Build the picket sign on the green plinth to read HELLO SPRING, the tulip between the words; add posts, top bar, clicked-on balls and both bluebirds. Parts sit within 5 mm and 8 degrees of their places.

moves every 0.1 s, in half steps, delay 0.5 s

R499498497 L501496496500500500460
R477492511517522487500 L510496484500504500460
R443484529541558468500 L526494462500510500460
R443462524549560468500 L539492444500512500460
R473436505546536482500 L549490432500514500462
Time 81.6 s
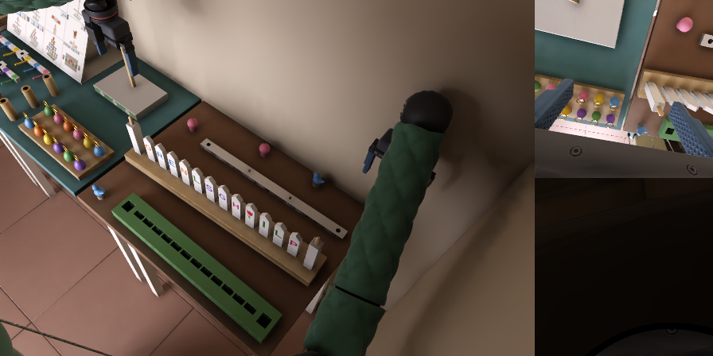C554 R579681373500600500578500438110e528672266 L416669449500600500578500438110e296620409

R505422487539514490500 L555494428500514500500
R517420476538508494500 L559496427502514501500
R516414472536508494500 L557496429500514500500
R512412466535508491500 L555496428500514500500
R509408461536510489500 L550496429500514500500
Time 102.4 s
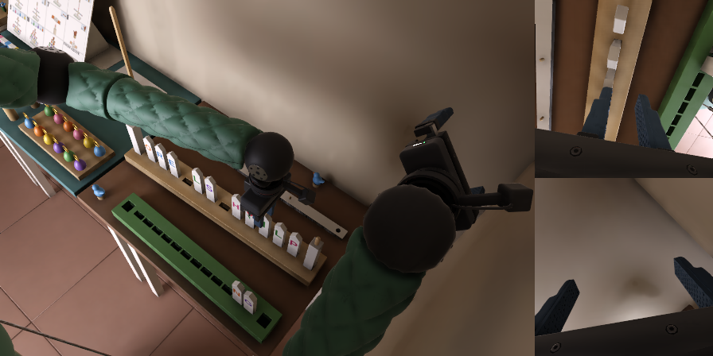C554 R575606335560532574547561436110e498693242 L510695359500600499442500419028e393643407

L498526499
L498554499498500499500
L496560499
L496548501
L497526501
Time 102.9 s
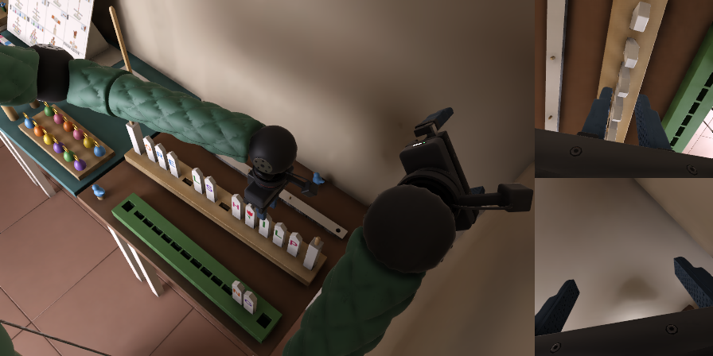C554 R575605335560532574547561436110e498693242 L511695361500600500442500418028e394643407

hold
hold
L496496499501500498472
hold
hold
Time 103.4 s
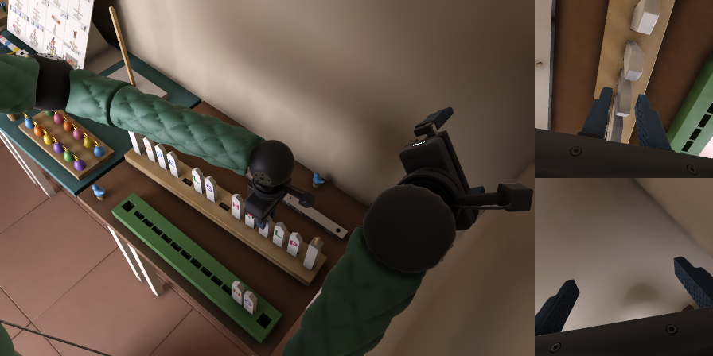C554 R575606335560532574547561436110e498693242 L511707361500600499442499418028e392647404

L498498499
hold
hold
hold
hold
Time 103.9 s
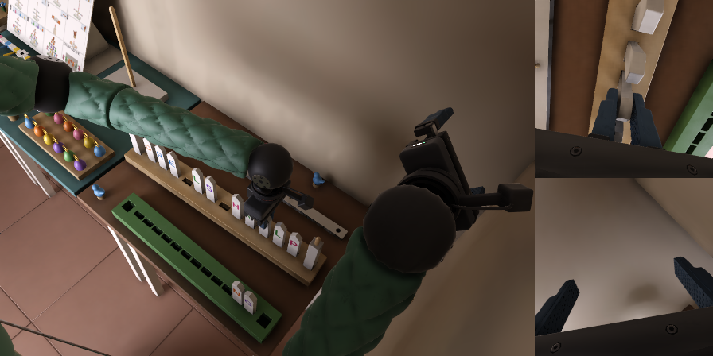C554 R575606335560532574547561436110e498693242 L511708361501600500442500418011e392647404

hold
L498500499
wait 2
L498470499500500500500
L495440496
L483430477
L468440453500502500500
L455458434
L452482424499504502500e496508494
L452498418
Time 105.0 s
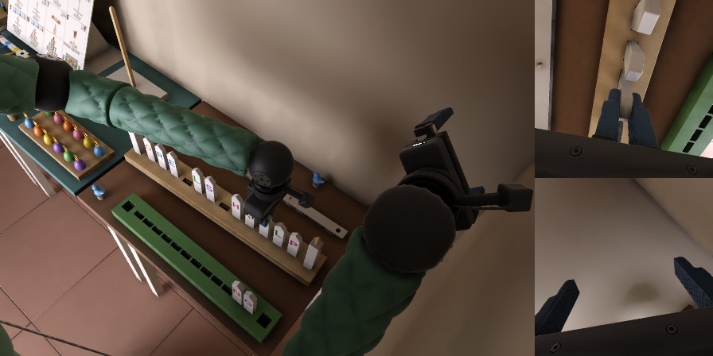C554 R575606335560532574547561436110e498693242 L511704361500600500442500418011e392647404

L455504417500504500500
L456512419500504500500
L457516423500504500500
L465518441
L473518457500502500500
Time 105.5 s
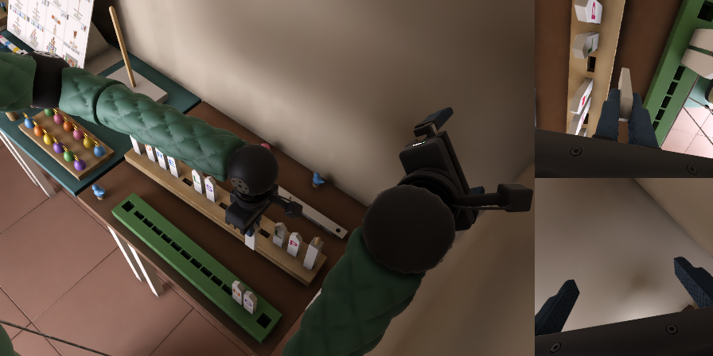C554 R575605335560532574547561436110e498693241 L500694344500600500440500420011e391647405

L486508478
hold
L496498499
hold
hold
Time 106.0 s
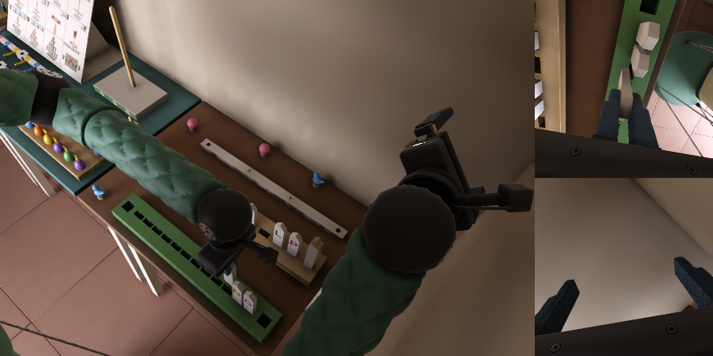C554 R575605335560532574547561436110e498693242 L491698326500600500438501421011e390654399

hold
L496516499
L496536499
L497542501498500499500
L499534502498500499517
L497520501
hold
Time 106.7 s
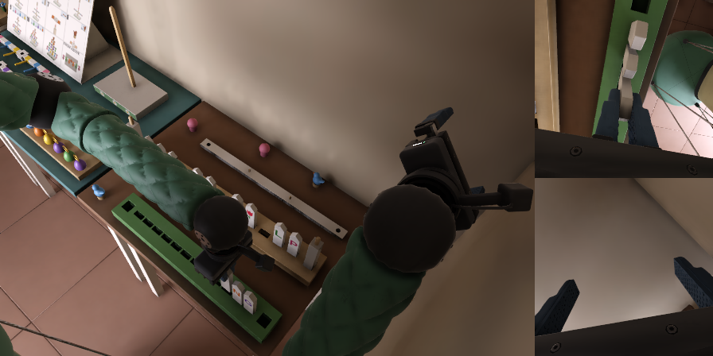C554 R575605335560532574547561436110e498693242 L491699325500600500438500422011e389655399

hold
L496498499
hold
hold
hold
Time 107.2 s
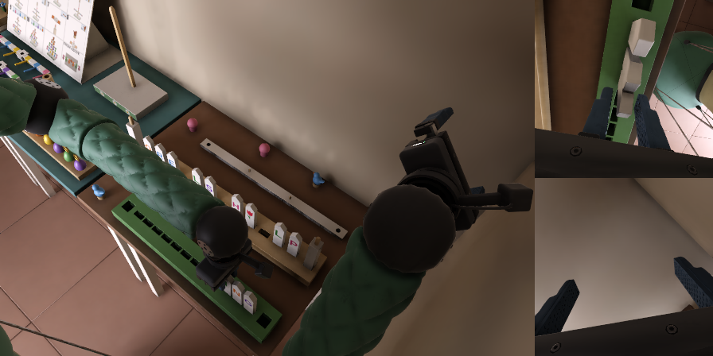C554 R575606335560532574547561436110e498693242 L491708325500600499438500422028e387657397

hold
hold
hold
hold
hold
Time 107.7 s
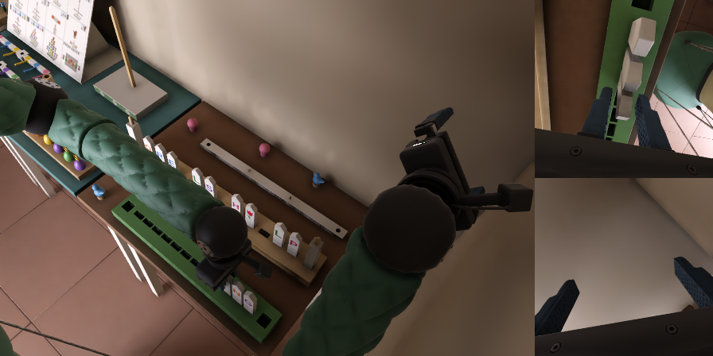C554 R575606335560532574547561436110e498693242 L490708325500600499438500422028e387657397

hold
L498462499
L494428504
L480426533
L460444566
L449460586
L446470589500498500500e425456550
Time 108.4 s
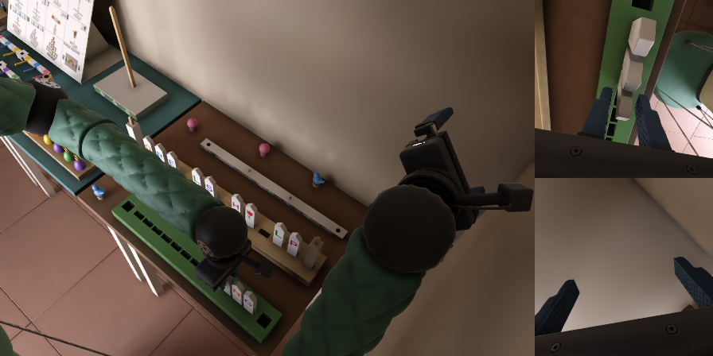C554 R575606335560532574547561436110e498693242 L490708325500600499438500422028e387657397

L444478593
L447484592502498501500
L446490593502498501500
L445492591500498500500
L445496591500498500500
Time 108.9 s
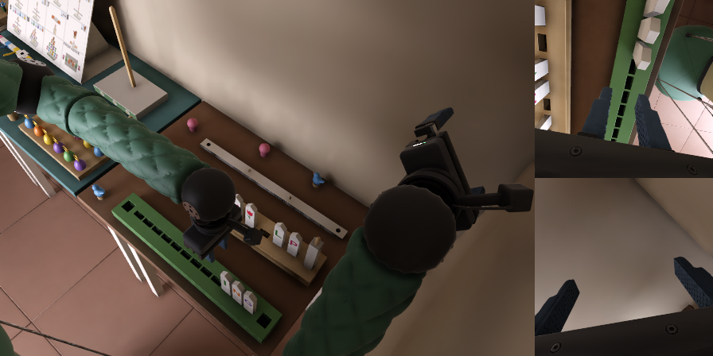C554 R575605335560532574547561436110e498693242 L482692340500600499438500422028e374647409

L444500593500498500500
L446502593500498500500
L447504592502496501500
L447508592
L447510592500498500500
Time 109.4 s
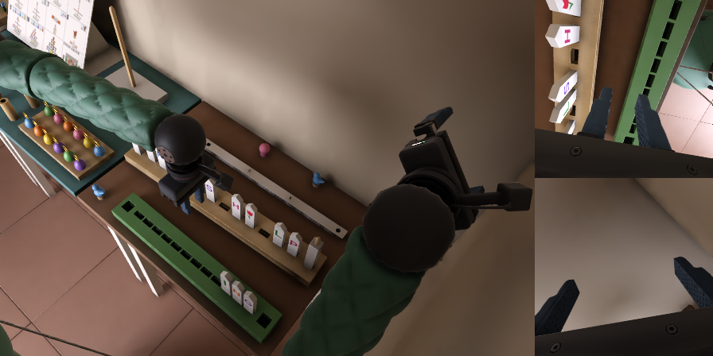C554 R575605335560532574547561436110e498693242 L469689362501600500439500420028e355638416

L447512590500498500500
L449516586e451468502
L459514570
L471512553
L484506526
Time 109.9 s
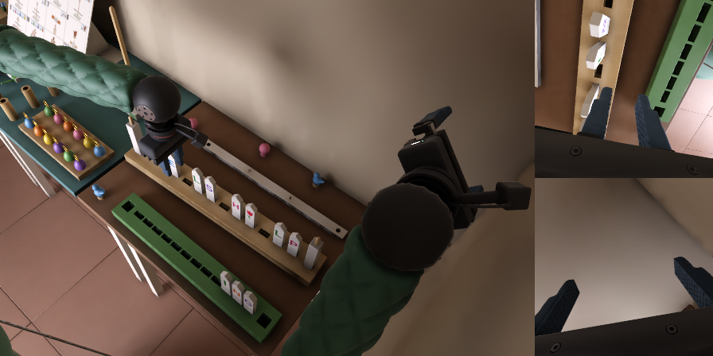C554 R575605336560532574547561436110e498693242 L453691390500600500441500419028e329627419

hold
L501496496
hold
hold
hold
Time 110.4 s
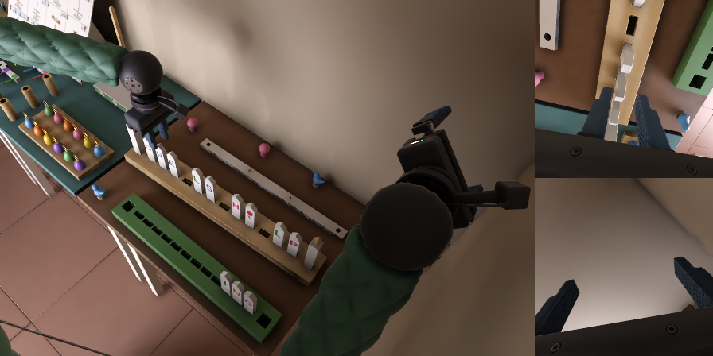C554 R575605336560532574547561436110e498693242 L442696410500600500442500419028e318620419

L501496496
L502496494
hold
hold
hold
L499526496
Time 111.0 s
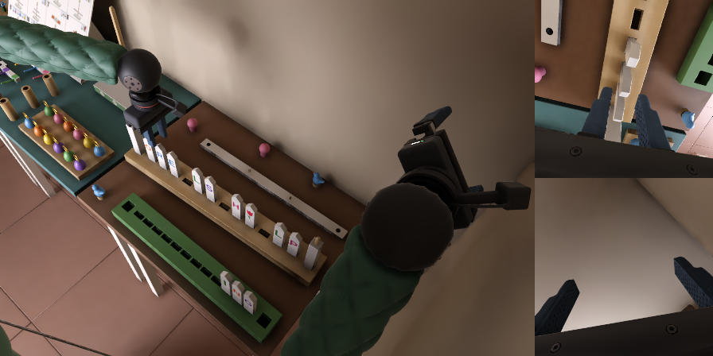C554 R575605336560532574547561436110e498693242 L442696410500600500442500419028e318620419

L499552496500498500500
L499558496
L499546497
L501524498
L501506498
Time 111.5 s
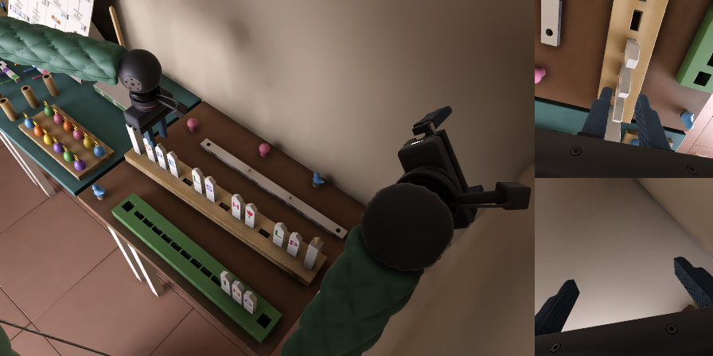C554 R575605336560532574547561436110e498693242 L442696410500600500442500419028e318621419

hold
L499496496502500501472
hold
L501496498500500500500
hold
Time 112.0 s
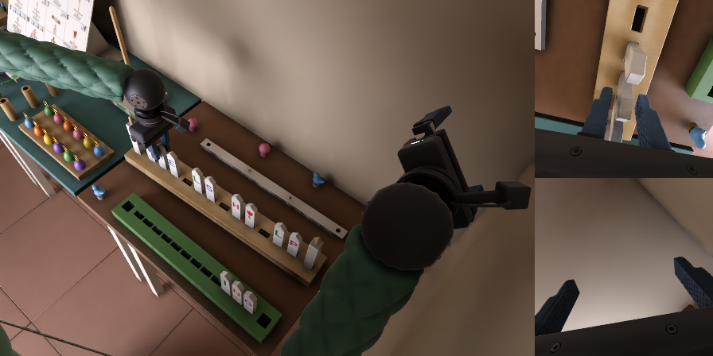C554 R575605336560532574547561436110e498693242 L442708410500600500443500418028e319626417

hold
hold
hold
hold
L499468496
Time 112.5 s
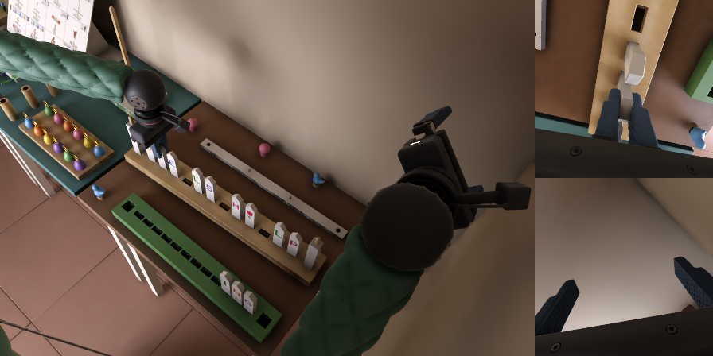C554 R575605336560532574547561436110e498693242 L442708410500600500443500418011e319626417

L499438491
L494418475
L494420451e500476511
L511446426500502500500
L535476406
L555496403499502502500
L566500409
L570502414500502500500
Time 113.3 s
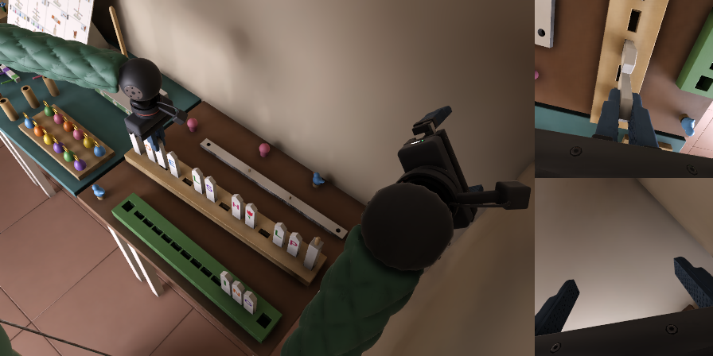C554 R575605336560532574547561436110e498693242 L442698407500600500443500418011e318622418

L569502416
L569502416500502500500e598538492
L571502412500504500500
L573502413
L569504416
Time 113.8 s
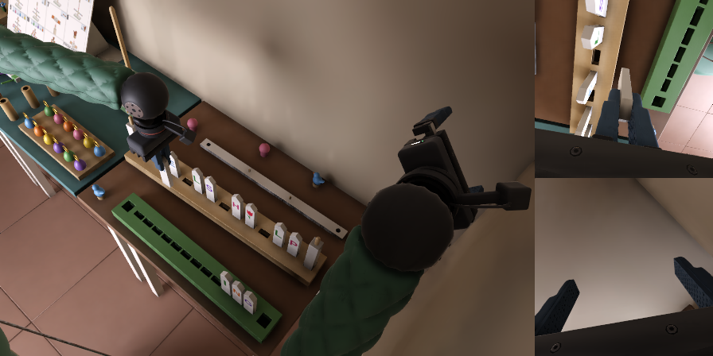C554 R575606336560532574547561436110e498693242 L454691383500600500441500419011e336631418

L569506412499502497500
L560506413
L544510403500502500500
L525514403500502500500
L504520417
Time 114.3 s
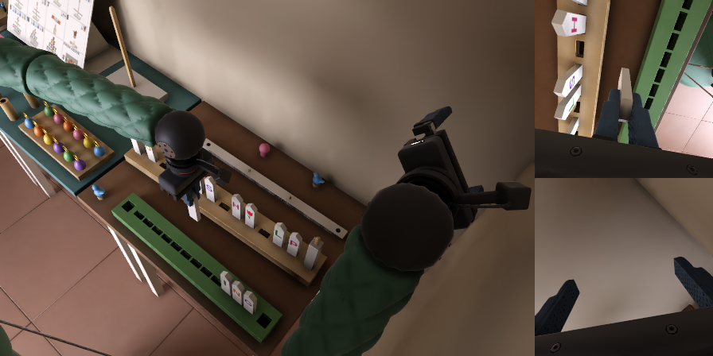C554 R575605335560532574547561436110e498693242 L473693360500600500440500420011e363642413

L489520441
L486512468
hold
L497498501
hold
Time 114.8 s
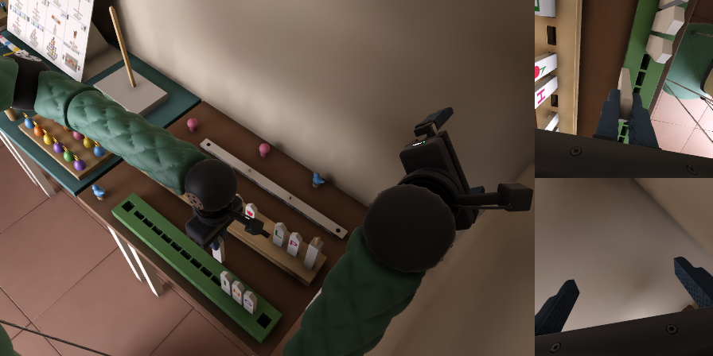C554 R575606335560532574547561436110e498693242 L486696335500600500438500421011e382652403

hold
hold
L496498501
hold
hold
